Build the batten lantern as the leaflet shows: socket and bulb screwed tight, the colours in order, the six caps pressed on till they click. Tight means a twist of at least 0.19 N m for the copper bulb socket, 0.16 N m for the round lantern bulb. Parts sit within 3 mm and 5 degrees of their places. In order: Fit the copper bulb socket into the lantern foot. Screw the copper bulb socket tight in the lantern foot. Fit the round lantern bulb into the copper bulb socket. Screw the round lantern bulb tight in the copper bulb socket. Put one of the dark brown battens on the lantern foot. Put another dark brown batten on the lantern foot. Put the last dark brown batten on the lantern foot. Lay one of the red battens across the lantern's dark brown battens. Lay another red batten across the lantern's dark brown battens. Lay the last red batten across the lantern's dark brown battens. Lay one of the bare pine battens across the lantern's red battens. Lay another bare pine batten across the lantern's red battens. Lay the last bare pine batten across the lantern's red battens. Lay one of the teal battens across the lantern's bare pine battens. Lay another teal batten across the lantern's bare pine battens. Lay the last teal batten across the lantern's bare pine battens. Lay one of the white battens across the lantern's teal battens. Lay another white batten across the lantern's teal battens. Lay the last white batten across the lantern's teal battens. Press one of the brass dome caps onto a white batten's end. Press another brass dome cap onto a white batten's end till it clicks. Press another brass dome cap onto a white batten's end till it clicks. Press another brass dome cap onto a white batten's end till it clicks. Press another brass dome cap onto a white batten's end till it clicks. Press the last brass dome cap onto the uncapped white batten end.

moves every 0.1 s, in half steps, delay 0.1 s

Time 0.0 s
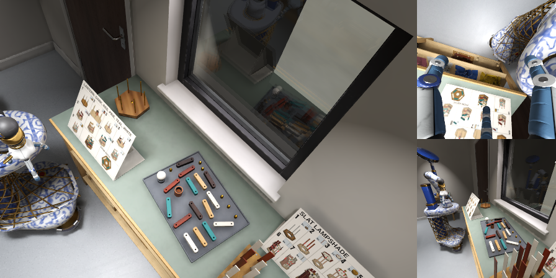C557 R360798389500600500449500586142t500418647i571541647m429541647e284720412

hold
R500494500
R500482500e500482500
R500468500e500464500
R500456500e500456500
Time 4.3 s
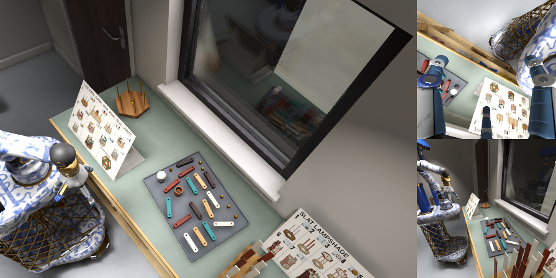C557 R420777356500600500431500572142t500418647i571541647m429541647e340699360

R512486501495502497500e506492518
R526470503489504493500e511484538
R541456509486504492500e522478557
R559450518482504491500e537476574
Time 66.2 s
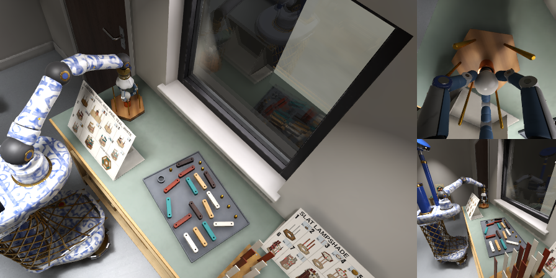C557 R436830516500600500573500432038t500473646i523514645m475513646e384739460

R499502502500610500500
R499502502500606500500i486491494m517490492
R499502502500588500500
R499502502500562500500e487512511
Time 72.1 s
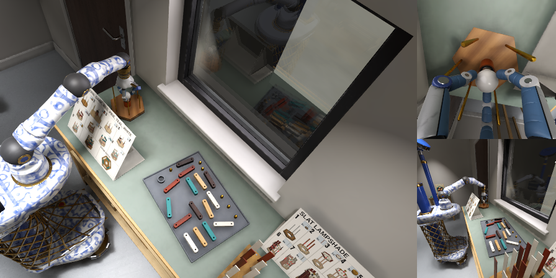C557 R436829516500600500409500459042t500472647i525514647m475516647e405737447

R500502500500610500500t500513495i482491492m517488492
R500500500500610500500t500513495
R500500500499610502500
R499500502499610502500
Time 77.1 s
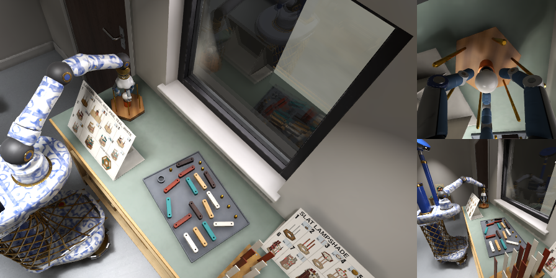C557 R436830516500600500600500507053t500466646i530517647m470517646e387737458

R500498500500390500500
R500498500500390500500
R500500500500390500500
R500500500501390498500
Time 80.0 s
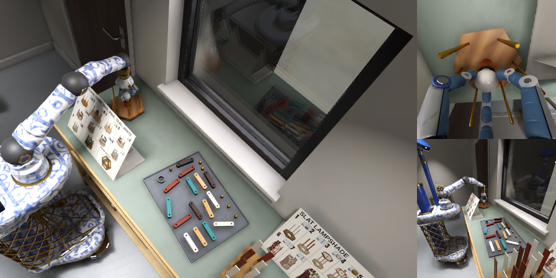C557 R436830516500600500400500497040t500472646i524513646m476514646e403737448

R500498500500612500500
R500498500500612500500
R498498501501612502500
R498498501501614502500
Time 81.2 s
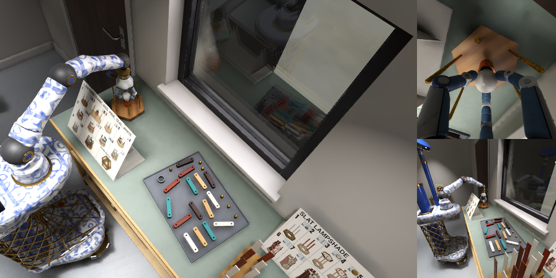C557 R436830516500600500584500555038t500473646i523514646m476514646e390736456

R498500501500614500500
R498500501499612502500
R498500501499612502500
R498500501500608500500
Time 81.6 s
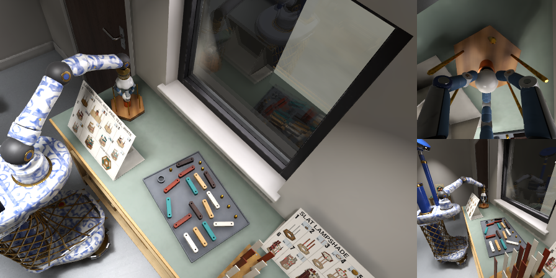C557 R436831516500600500596500471038t500473646i523514646m476514646e385738460

R498500501500588500500
R498500501500566500500
R498500501500556500500
R498500499500554500500
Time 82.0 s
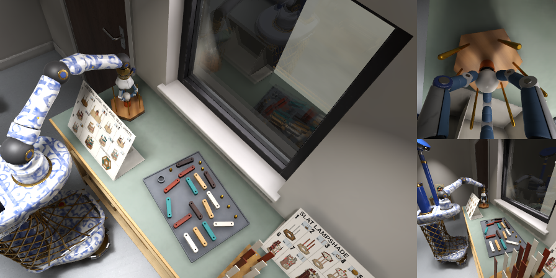C557 R436831516500600500556500417039t500474646i524514646m477515646e382739462

R498500499502554501500
R498500501502550501500t500511496i481493493m514486493
R499500502500532500500
Ri479495492m511485493
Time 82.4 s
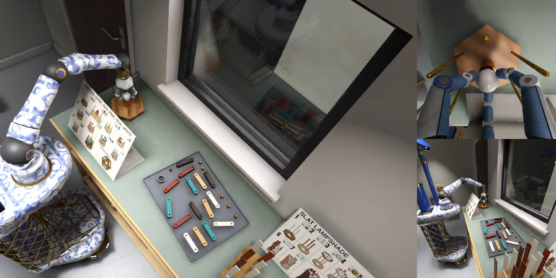C557 R436831516500600500520500402039t500474646i526512646m479517646e380740463

hold
Ri479496492m511484493
Rt500508497i485495495m508488495
Rt500503499i494499499m503496499
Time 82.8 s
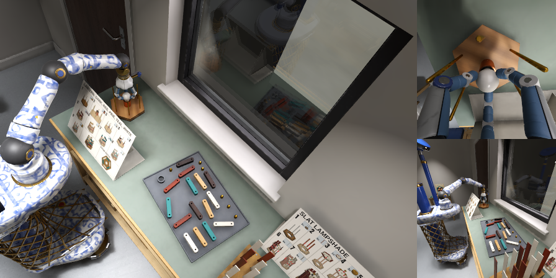C557 R436831516500600500515500401039t500474646i526512646m479517646e380740463

Rt500499500i501500500m500501500
Rt500499500m499501500
R500500500t500498500i501501500m498500500
Rt500497500i501501500m498500500
Rt500496500i503502500m496501500
Ri503502500
Rt500497500i502501500
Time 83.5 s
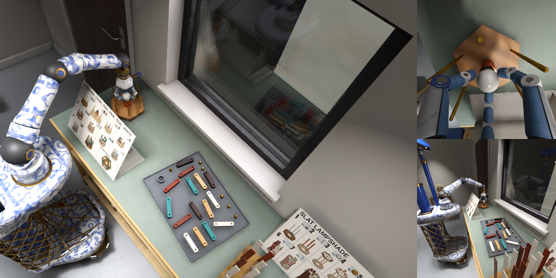C557 R436831516500600500515500401046t500470646i529514647m476519646e380740463

Ri500501500m497499500
R500496500t500498501i499501500m497498501
R500478500i499502500
R501456498m498499500
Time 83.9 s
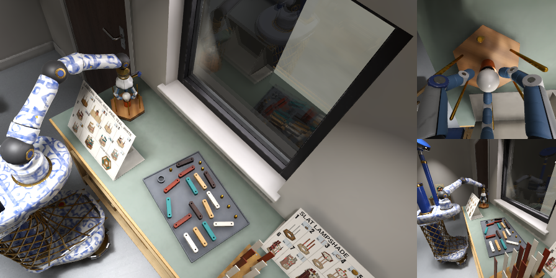C557 R436830516500600500515500401052t500466647i531516647m472519647e380740463

R504430493500502500500m499499500
R514414485499508502500
R541438461499522502500
R570472438500536500500
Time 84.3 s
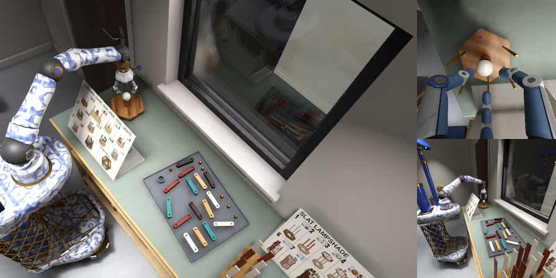C557 R438814514500600501510501401053t500466647i530517647m470517647e380734460

R586498425498544499500e537502487
R589510420498546501500e542512488
R589520422500546500500
R589526422500544500500
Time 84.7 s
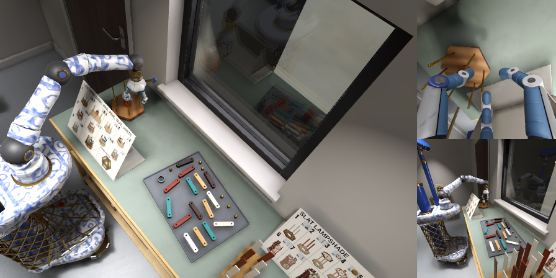C557 R457814497500600500477500403053t500466647i530517647m470517647e387733456

R586532423500544500500
R586540425500546500500
R583544427500546500500
R583546427501546498500
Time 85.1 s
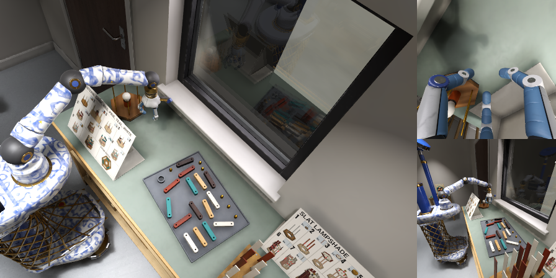C557 R476822480499600500445500417053t500466647i530517647m470517647e400739452

R583546427501546498500
R581546426500544500500
R572548436501538498500
R559550447501532498500
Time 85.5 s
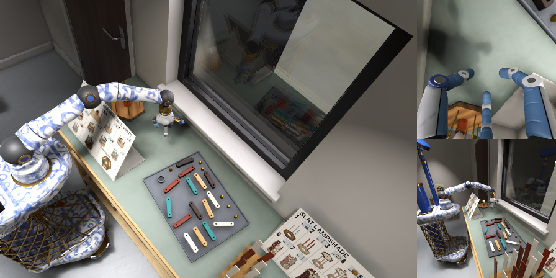C557 R493833463499600500420499440053t500466647i530517647m470517647e415751444

R535542470501520498500
R513534489
R502518499
hold
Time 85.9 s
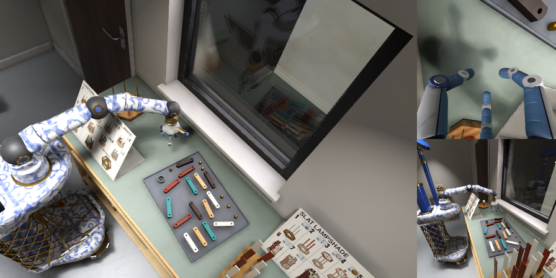C557 R500841458500600500413500450053t500466647i530517647m470517647e422761439

R500498500500500500500
hold
hold
R500500500 B500499500
B500495500
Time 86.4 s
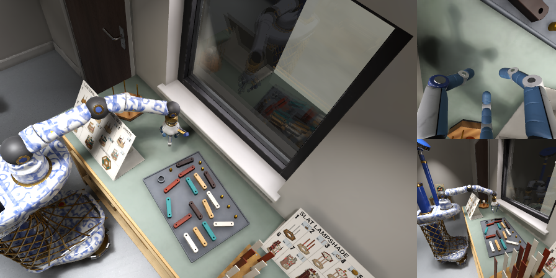C557 R500841458500600500413500450053t500466647i530517647m470517647e422761439

B500487500
B501478500
B501470500
B501463501
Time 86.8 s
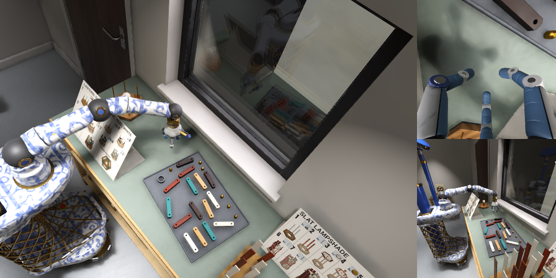C557 R504841454500600500413500450053t500466647i530517647m470517647e426761435

B501457501
B501451500
B501447500
B501445501
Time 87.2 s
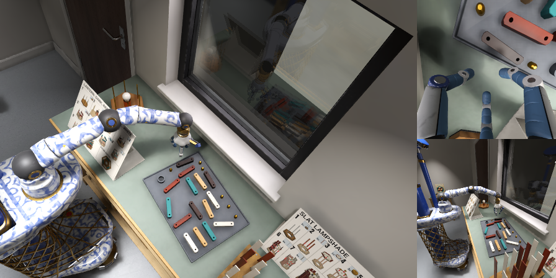C557 R517841441500600500413500450053t500466647i530517647m470517647e440761422

B501444501
B501444500
B501447500
B501451500
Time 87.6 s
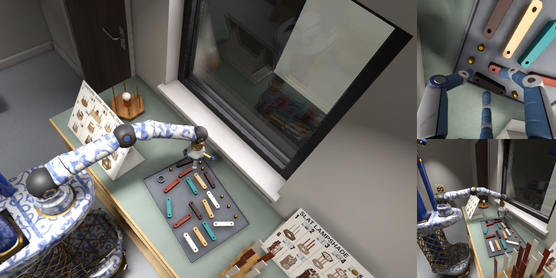C557 R535841424500600500413500450053t500466647i530517647m470517647e457761405

B501456500
B501463501
B500471501
B500479500
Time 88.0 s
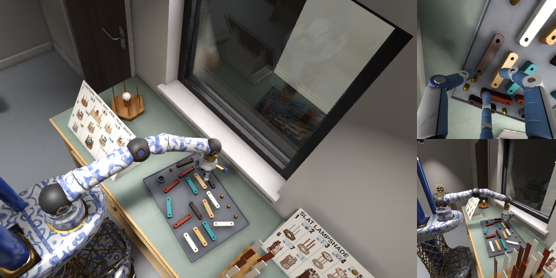C557 R549842411500600500413500450053t500466647i530517647m470517647e471761391

B500487500
hold
hold
hold
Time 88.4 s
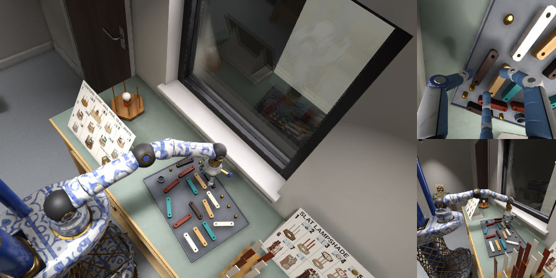C557 R553842406500600500414500450053t500466647i530517647m470517647e475761387

hold
R505506497500502500500t500503500i498499500m501499500
R507510498t500503499i497499499m503498499
R505508497500502500500t500510497i488494496m512493496
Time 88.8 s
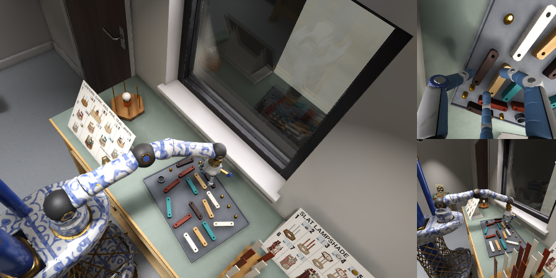C557 R553842406500600500413500450052t500467647i530517647m471517647e476762387

Rt500501500i499500500m501499500
Rt500507498i492495498m507496498
Rt500497501i503501502m497502502
R499502502t500501501i500500501m500500501
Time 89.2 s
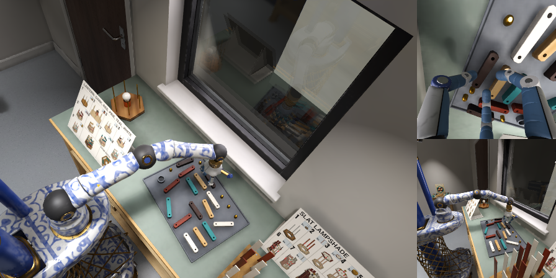C557 R554843406500600500413500451040t500472646i524514645m476514645e476763386

R499512502t500504502i497498502m503498502
R500524500t500504501i497498501m503498501
R500530500t500503498i494497498m505497498
R502530501t500503500i498499500m502499500
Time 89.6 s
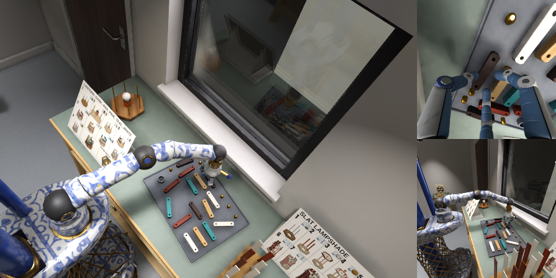C557 R553846406500600500413500451033t500476647i522512647m478513647e477765386

R500522500t500501500i499500500m501500500
R500510500t500503499i496498499m504498499
R500504500t500505498i494496497m506496497
hold
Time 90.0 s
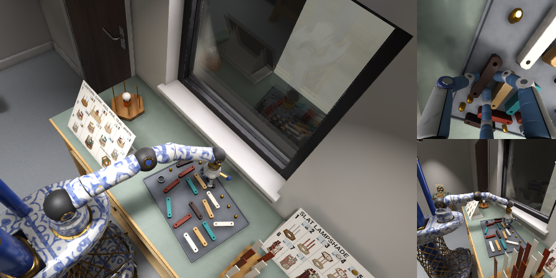C557 R554851406500600500413500451029t500477646i519512646m481512646e477767386

Rt500505498
Ri498497499m502497499
Ri499497500m501497500
hold
